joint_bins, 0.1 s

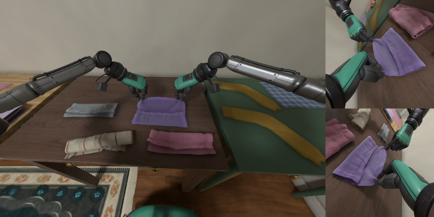R joints 99 39 -86 87 104 -55 -49, 601 -57 849, 21 -1 -98, 6 100 1, 0, tips 15 40 126, 16 56 126, 6 45 62, -10 43 56, -22 41 51. L joints 92 48 -76 87 106 -62 -60, 602 135 847, 21 -1 -98, -3 100 -1, 0, tips 16 -36 125, 18 -53 126, 7 -45 63, -10 -43 56, -22 -42 51. Torso joints 154. Base. Head 3 32. Camera 195 5 1194, 69 4 -72, 5 -100 -1

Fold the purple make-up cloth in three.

129 132 127 138 121 133 133 1 128 128 128 128 128 128 128 128 128 128 128 128 128 128 128 127 134 128 139 123 135 131 0 128 128 128 128 128 128 128 128 128 128 128 128 128 128 128 128 128 128 128 128 128
